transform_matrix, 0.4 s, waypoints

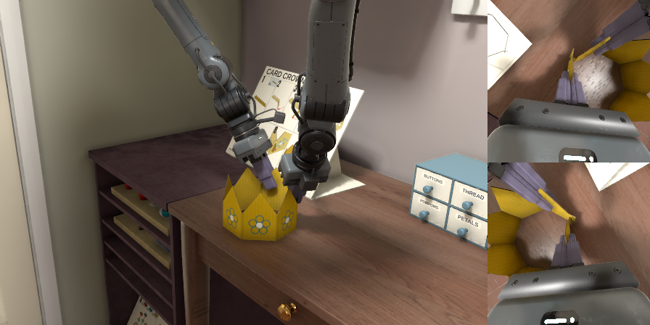R 474 -38 71, 21 46 -87, 91 -40 1, 4. L 481 50 71, 23 -44 -87, -88 -47 1, 4. Base. Camera -244 -759 521, 58 73 -35, 79 -62 1
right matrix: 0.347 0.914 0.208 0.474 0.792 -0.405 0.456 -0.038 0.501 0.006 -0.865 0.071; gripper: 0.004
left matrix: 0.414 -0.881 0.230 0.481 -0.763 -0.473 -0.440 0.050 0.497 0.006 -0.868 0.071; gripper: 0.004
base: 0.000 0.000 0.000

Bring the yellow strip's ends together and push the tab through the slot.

right matrix: 0.348 0.915 0.204 0.472 0.794 -0.403 0.454 -0.036 0.498 0.004 -0.867 0.070; gripper: 0.000
left matrix: 0.413 -0.881 0.231 0.481 -0.762 -0.473 -0.443 0.050 0.500 0.007 -0.866 0.072; gripper: 0.000
